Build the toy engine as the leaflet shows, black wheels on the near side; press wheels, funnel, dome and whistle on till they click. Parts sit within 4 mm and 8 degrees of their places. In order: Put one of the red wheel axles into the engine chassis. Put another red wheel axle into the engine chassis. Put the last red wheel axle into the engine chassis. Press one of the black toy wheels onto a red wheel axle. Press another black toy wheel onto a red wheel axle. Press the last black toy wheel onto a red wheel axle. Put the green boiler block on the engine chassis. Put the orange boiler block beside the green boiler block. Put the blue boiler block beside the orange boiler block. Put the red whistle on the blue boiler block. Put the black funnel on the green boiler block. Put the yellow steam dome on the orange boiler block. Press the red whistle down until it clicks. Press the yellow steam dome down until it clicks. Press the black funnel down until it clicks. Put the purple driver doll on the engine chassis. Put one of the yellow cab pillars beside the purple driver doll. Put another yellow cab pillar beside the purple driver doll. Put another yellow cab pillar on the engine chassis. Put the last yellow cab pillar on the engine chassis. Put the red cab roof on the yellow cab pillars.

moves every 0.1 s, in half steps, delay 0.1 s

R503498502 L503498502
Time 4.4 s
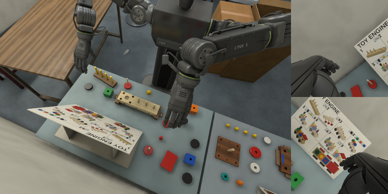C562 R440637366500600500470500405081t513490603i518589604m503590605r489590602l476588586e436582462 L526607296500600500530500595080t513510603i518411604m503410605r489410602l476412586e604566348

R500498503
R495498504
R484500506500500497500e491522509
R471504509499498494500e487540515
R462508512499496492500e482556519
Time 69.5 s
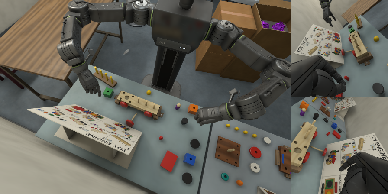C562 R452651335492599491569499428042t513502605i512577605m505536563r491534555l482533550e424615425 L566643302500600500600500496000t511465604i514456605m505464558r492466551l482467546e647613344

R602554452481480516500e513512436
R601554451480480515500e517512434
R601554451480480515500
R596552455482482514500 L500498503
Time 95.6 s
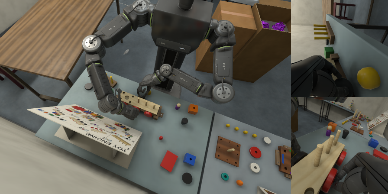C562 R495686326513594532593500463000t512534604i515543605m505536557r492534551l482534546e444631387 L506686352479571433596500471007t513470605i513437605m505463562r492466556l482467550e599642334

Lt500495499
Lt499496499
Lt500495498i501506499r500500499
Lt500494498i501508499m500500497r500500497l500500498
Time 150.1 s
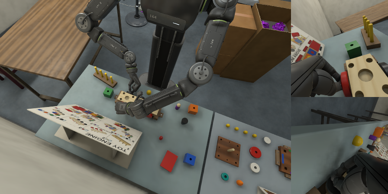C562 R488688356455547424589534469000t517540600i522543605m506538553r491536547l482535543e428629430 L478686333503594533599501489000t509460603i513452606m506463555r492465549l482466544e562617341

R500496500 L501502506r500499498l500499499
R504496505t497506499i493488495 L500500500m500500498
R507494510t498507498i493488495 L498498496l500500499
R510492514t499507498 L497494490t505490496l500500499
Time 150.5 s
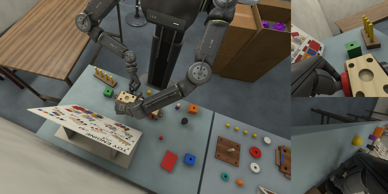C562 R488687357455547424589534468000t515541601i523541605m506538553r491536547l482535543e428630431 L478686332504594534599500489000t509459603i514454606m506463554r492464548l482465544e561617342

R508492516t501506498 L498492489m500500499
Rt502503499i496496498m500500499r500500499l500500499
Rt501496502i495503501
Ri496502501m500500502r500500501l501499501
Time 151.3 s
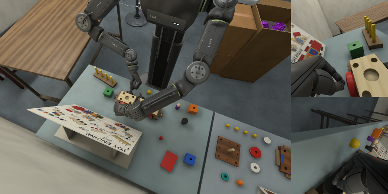C562 R489686359455546424588534468000t508541602i516538604m506537555r492535549l482534545e428630432 L477685330504594534599500488000t509461603i514455605m506462552r492463546l481464542e559617342

Rt504499500i501501500m500500502l500499502 Lt503498499m500501504
Rr500500501 Lr500501503l500501503
Lt502498499m500500502
Rt503498501r500500499l500500499
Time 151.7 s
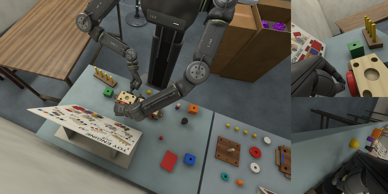C562 R489686359455546424588534468000t508541601i517538604m506537558r492534552l482533547e428630432 L477685330504594534599500488000t510462603i515455606m505463556r492465549l482466545e559617342

R502494501t502498501i500501501r500500499 L503490500
R502482504m500500499 L501468498m500500501
R503472507i500501501 L501450496
L501450498
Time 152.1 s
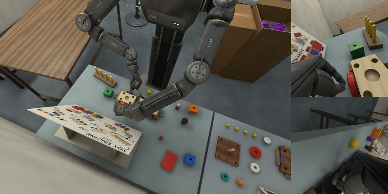C562 R489685359455546424589534468000t508541601i517538604m506537558r492534551l482533546e428630432 L477684330504594534599500488000t510462603i515455605m505463557r491465550l482466546e560616341

R502488504t502498501i500502501 L502464501t502498499
Rm500500501r500500501l501500501 L503480502i500503499
hold
Rt502498501i501502501
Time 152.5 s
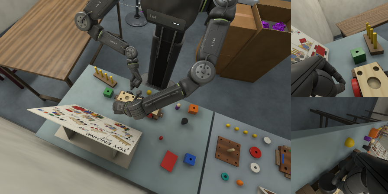C562 R489682360455546424588534468000t508540601i517538604m506537557r492534551l482533546e427629432 L477677329504594534599500488000t510463603i515455605m505463557r491465550l482466546e562613339

Rm500500501
hold
Rt502498500 Li501502499
Ri500501500 Lt502504501i500494502m500501504
Rm500500499 Lt501517503i501479503m499498521r500500501
Rr500500499 Lt500537503i502470502m499481541r500501503l500500501
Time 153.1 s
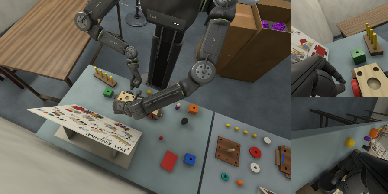C562 R489682360455546424588534468000t508540601i518538604m506537559r492534552l482533547e427629432 L477676329504594534599500488000t511464603i515451607m505464559r491465550l482466546e562612339

Rl500500499 Lt501544499i505467498m500452542
Li505473495m501453527r500501504l500500501
Lt501518496l500500501
Lm500485500l500500501
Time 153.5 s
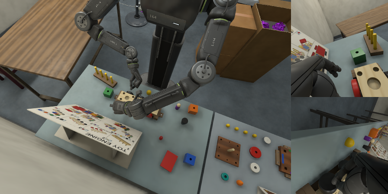C562 R489682360455546424588534468000t508540600i518538604m506537558r492534551l482533546e427629432 L477676329504594534599500488076t512507604i519417606m505421606r491466554l481466547e562612339

Lm500492499l500500501
R502496501500502500500 L500496503500498500500t500493501i500501500m500503500l501501503
R497476500505504496500 L495490511500486500500t501489502i500507500m500512500
R487458501509506491500t501499501i501502501 L486484520502472501500i500510500m500513500
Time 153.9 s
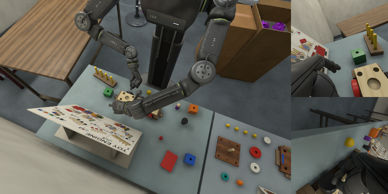C562 R489681360454547425588534467000t508540600i518538604m506537558r492534551l482533546e427629432 L477676330503594535600500491076t512505604i520417606m505417605r491466555l482467550e563612338

R474454501517510483500 L483484527503462502500t500493501m500505500
R461462499525514476500 L480488532505456503500t500495500i500501499m500503500e522474483
R446460501528516471500 L480492532503454502500t500496500i500502500e512466484
R434454500528516471500 L478494531503454502500t500501500i500500499m500501500e499456484
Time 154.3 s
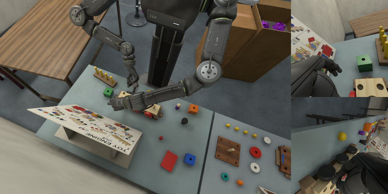C562 R483674360456562435590526465000t508540601i518538604m506537558r492534551l482533546e420620433 L473674335493593536599501516061t513498605i520424605m505424605r491466555l482467550e567608336

R424442500528516471500 L478496531505454503500t500496500i500504500m500503500l500500499
R420436499530518472500 L478498534505454503500t500499500i500501500m500501500l500501500
R417430500531518470500 L479498539507454505500t500496500i500502500m500502500l500500499
R416428501531518470500t502499501i500501501 L479498539507454505500t500500499i500499500m500499500l500500501
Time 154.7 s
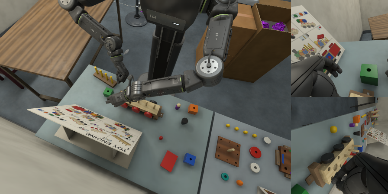C562 R468664361463580452590517459000t508540601i518538604m506537558r492534551l482533546e412603439 L468674341482592535590502543057t513496605i520426605m505426605r491466555l482467550e564601334

R416428501531518470500 L478498534504454505500
R417430500531518470500 L478498531502452504500t500501500
R420436499529518469500 L478500531502452504500
R422442499529518469500t502498501i500502501 L478502531504452505500
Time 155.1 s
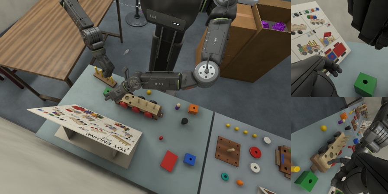C562 R455654361473591469588510453000t508540601i518538604m506537558r492534551l482533546e410593445 L464674346472591531577502564058t513496604i520425605m505425605r491466555l482467551e566611337

R428450501529518469500r500500501l500500501 L478504531504452505500
R434456500531518470500m500500501 L477504533505454503500l500500499e468550541
R441466500531516470500t502499500i500501500 L477508533503454502500e460542543
R450476499528516471500m499500500 L477512533503456502500e458538546
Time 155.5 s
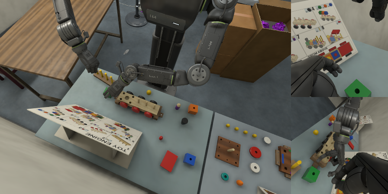C562 R441645362491599491583502444000t509540601i518539604m506537558r492534552l482533547e409588448 L459675352461589523552501585058t513496605i520425605m505425605r491466555l482467550e562624346

R468486500519510479500m500500499r500500499l500500499 L481518531502460504500e460538545
R486494502510506490500 L484522526500468503500
R500498503 L493516517502480501500
hold
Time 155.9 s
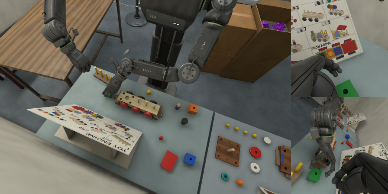C562 R436643362501600500580499440000t509540601i518539604m506537557r492534551l482533546e409588447 L455678356456588515533500594058t513496605i520425605m505425605r491466555l482467550e556630353

L503502502500498500500
hold
hold
L503512500
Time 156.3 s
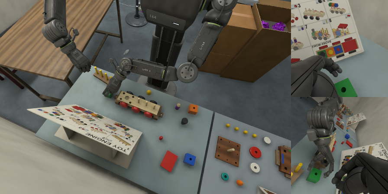C562 R437643362500600500580500440000t509540601i518539604m506537557r492534551l482533546e409588446 L455679356456588515532500595058t513496605i520425605m505425605r491466555l482467550e555630353

L503524500
L504532498500502500500
L504534498
L506530499
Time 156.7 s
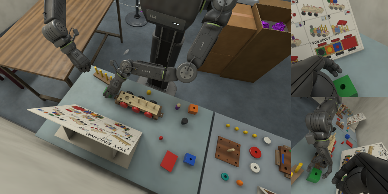C562 R437643362500600500580500440000t509540601i518539604m506537557r492534551l482533546e409588447 L455684356456588515533500594058t513496605i520425605m505425605r491466555l482467550e556632355

Rt501499501 L504526501
L503514500
L502506501
hold
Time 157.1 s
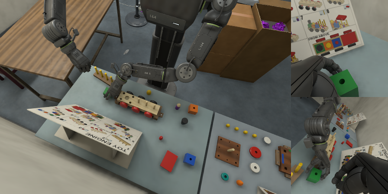C562 R437643362500600500580500440000t508540601i518539604m506537557r492534551l482533546e409588447 L455687355456588515533500594058t513496605i520425605m505425605r491466555l482467550e556633356

Lt500498500i500503500m500503500
Lt500495500i500505500m500505500
Li500505500
Lt500496500i500505500m500505500
Lt500496500i500505500m500505500
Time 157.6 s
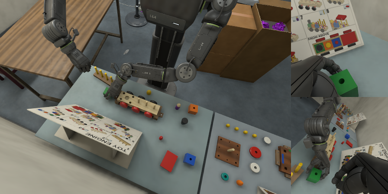C562 R437643362500600500580500440000t508540601i518539604m506537557r492534551l482533546e409588447 L455687355456588515533500594049t513492605i520430605m505430605r491466555l482467550e556633356

Lt500496500i500505500m500505500
Lt500496500i500505500m500505500
Lt500496500i500505500m500505500
Lt500497500i500501500m500501500
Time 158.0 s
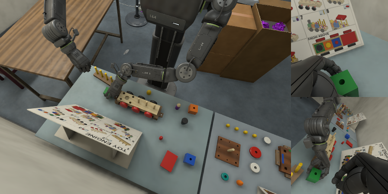C562 R437643362500600500580500440000t508540601i518539604m506537557r492534551l482533546e409588447 L455687355456588515533500594041t513490605i520436605m505436606r491466555l482467550e556633356

Lt500489499i500503500m500503499r500500499l501500499
Lt501482497i499506499m500506498r500500497l501500498
Lt501481497i499508499m500508498
Lt501481496i499511498m500511497l501500498
Rt502499500 L502492501r500500498l501500498
L503482500r500500498
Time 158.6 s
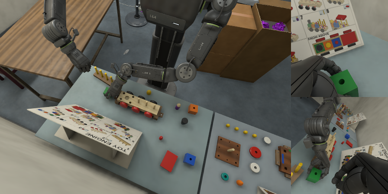C562 R437643362500600500580500440000t508540601i518539604m506537557r492534551l482533546e409588447 L455687356456588515533500594039t513487604i520436605m505435605r492466552l483467547e556633356

L506466499r500500498l500500498e504484483
L511448498e509478474
L519426494t502481496r500500498l500500498e517472466
L530412489500502500500e529468459
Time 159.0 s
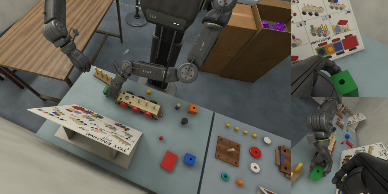C562 R436643362500600500580500440000t509540601i518539604m506537557r492534551l482533546e409588447 L457679355456588515533500594039t512488604i520436605m505436605r492466550l482467545e557630352

L548404480e545464454
L570408474t502481497r500499498l500499499e563462449
L590424466500502500500e584466451
L604442461e602468457
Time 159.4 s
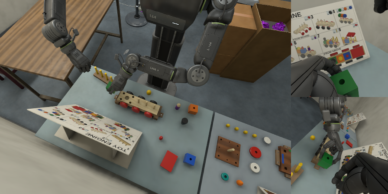C562 R436643362500600500580500440000t509540601i518539604m506537557r492534551l482533546e409588447 L465665351456588516534500594039t513488604i520436605m505436605r492466548l482466544e564625346

L614460456500502500500e615470466
L618474454500502500500e622468476
L621482454e627466487
L621488454500502500500e627464497
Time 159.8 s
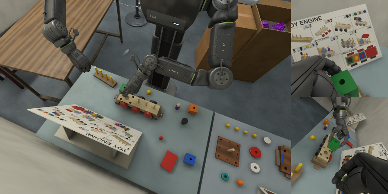C562 R437643362500600500580500440000t509540601i518539604m506537557r492534551l482533546e409588447 L485658343456588516535501594039t513488605i520436605m505436605r492466548l482466544e584620339

L621490454e627460507
L618492454500502500500e623454514
L609492457e613456521
L598494462500502500500
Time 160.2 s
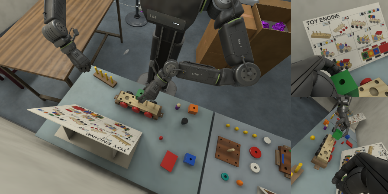C562 R437643362500600500580500440000t509540601i518539604m506537557r492534551l482533546e409588447 L506656335456588516536501593039t513488605i520436605m505436605r492466548l482466544e606613340

L582500467
L566510476500502500500
L545522485
L525528493
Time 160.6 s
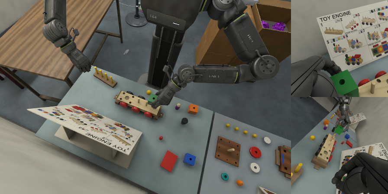C562 R437643362500600500580500440000t509540601i518539604m506537557r492534551l482533546e409588447 L520657329456588517537501593039t513488605i520436605m505436605r492466548l482466544e622607345

L510522497
L503510500500500497500
L502502501
hold
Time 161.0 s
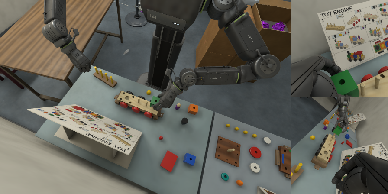C562 R437643362500600500580500440000t509540601i518539604m506537557r492534551l482533546e409588447 L522660328457589517537501593039t513488605i520436605m505436605r492466548l482466544e624607346

hold
L502502501500500503500
L503506500
L503508500502502501500
L503506500
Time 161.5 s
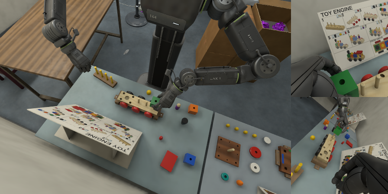C562 R437643362500600500580500440000t509540601i518539604m506537557r492534551l482533546e409588447 L522661328456588517537501593039t513488605i520436605m505436605r492466548l482466544e624608346

L502506501
L502506501
L502508501
L502508501
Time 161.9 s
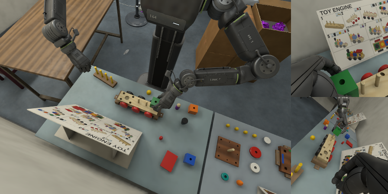C562 R437643362500600500580500440000t509540601i518539604m506537557r492534551l482533546e409588447 L522663328457588518538500592039t513488605i520436605m505436605r492466548l482466544e624608346

L502510501
L502510501
L500510503
L500510503
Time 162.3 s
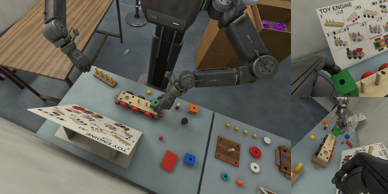C562 R437643362500600500580500440000t509540601i518539604m506537557r492534551l482533546e409588447 L522665328457588518538500592039t513488605i520436605m505436605r492466548l482466544e624609347

hold
hold
hold
L503514502
L503528502
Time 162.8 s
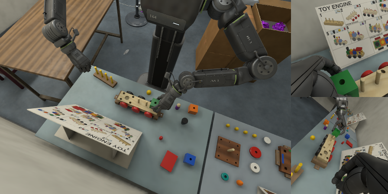C562 R437643362500600500580500440000t509540601i518539604m506537557r492534551l482533546e409588447 L522666328457588518538500592039t513488605i520436605m505436605r492466548l482466544e624610347

L502540501e492514501
L502540501t500480496r500499499l500499499
L502532501
L502520501
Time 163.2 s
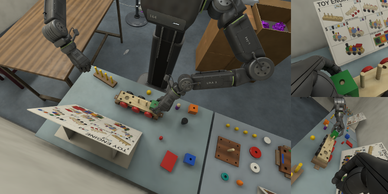C562 R437643362500600500580500440000t509540601i518539604m506537557r492534551l482533546e409588447 L522672328457588518538500592039t513488605i520436605m505436605r492465548l482466543e623612347

L502510501
hold
hold
Lt501485498i500507499m500507499r500499500
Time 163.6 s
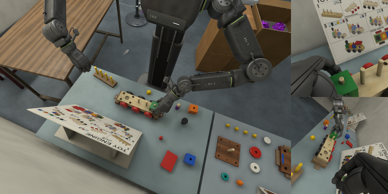C562 R437643362500600500580500440000t509540601i518539604m506537557r492534551l482533546e409588447 L522675328457588518538500592041t512489605i520435605m506435605r492464547l482465543e622613348

Lt500495500i500502500m500502500
Lt500501500i500499500m500499500r500501500
Lt500501500m500499500r500501500
Lt500502500i500498500m500498500
Lt500502500i500498500m500498500
Lt500504500i500495500m500495500r500500501l500500501
Lt500503500r500501503
Lt500501500r499499504l500501503
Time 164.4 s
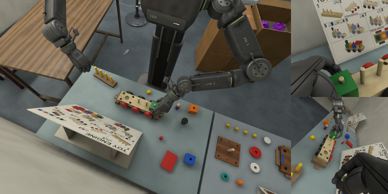C562 R437643362500600500580500440000t509540601i518539604m506537557r492534551l482533546e409588447 L522675328457588518538500592050t512493605i520430605m506430605r492465548l482465543e622613348

Lr500501505l501502505
L502496501t500501500i500498500m500498500
L502486501t500501500r500500502l500500503
L502474501r500500502l500500501
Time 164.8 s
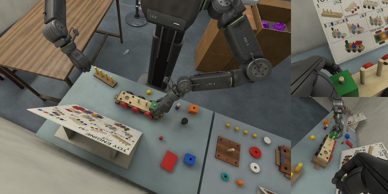C562 R437643362500600500580500440000t509540601i518539604m506537557r492534551l482533546e409588447 L522674328457588518538500592052t512493605i520429605m506428605r492466553l482467548e622613348

L500466503l500500501
L503462502r500500502l500500501
L513458502l500500501
L532458500498498496500r500500501
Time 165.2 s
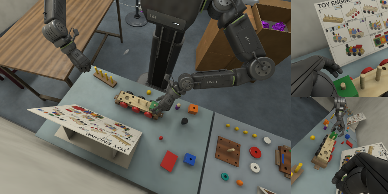C562 R437643362500600500580500440000t509540601i518539604m506537557r492534551l482533546e409588447 L523668328457588518538500592053t512494605i520428605m506428605r492466555l482467549e624610347

L553460501497498490500
L573462498496498488500
L587466498496498485500
L590470498494496484500
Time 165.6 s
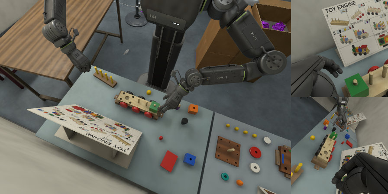C562 R437643362500600500580500440000t509540601i518539604m506537557r492534551l482533546e409588447 L534661327462591515537500593053t512494605i520428605m506428605r492466555l482467549e633603351

L587476498494496484500
L577482498495498487500
L567486499495498489500
L554488499497498490500
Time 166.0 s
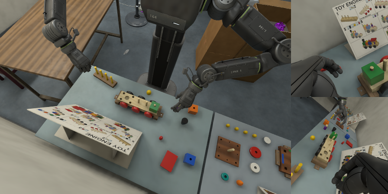C562 R437643362500600500580500440000t509540601i518539604m506537557r492534551l482533546e409588447 L547658327469595512535500594053t512494605i520428605m506428605r492466555l482467549e640597356

L534492500
L516496502
hold
hold
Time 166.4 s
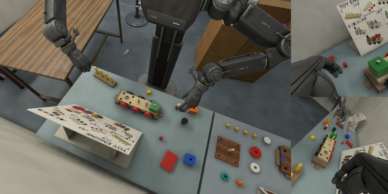C562 R437643362500600500580500440000t509540601i518539604m506537557r492534551l482533546e409588446 L553657327473596510534500594053t512494605i520428605m506428605r492466555l482467549e644593360

B500499500
B500491500
B499477500
B498463499
B497457499
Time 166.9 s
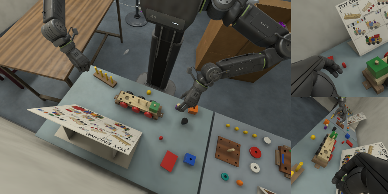C562 R433643364500600500580501440000t509540601i518539604m506537557r492534551l482533546e401588450 L549657328472595511534499594053t512494605i520428605m506428605r492466555l482467549e636593364

B498460499
B499471500
B499487500
hold
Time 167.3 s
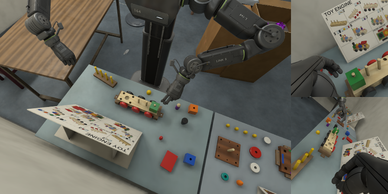C562 R416644372501600500580499440000t509540601i518539604m506537557r492534551l482533546e390588455 L532656336473596510534500594053t512494605i520428605m506428605r492466555l482467549e625593369

hold
hold
hold
hold
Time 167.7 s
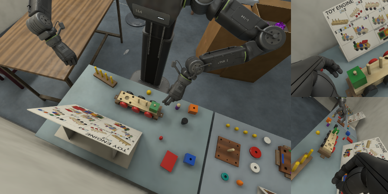C562 R419643371500600500580500440000t509540601i518539604m506537557r492534551l482533546e390588456 L535657335472595511534500594053t512494605i520428605m506428605r492466555l482467549e625593369

hold
hold
hold
L524508500500500497500t500502500i500497500m500498500
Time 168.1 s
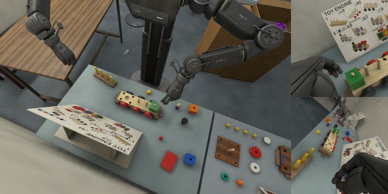C562 R417643371500600500580500440000t509540601i518539604m506537557r492534551l482533546e390588456 L534657336473596510534500594053t512494605i520428605m506428605r492466555l482467549e625593369

L544516500497498493500
L569526500496498488500
L583532500495496487500
L596538499494496484500
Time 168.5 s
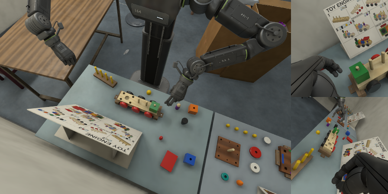C562 R417643371500600500580500440000t509540601i518539604m506537557r492534551l482533546e390588456 L542660335477597509533499594057t512495605i520425605m506426605r492466555l482467549e629590374

L602542498494496481500
L603544497494496481500
L601544496494496481500
L594542498494498484500
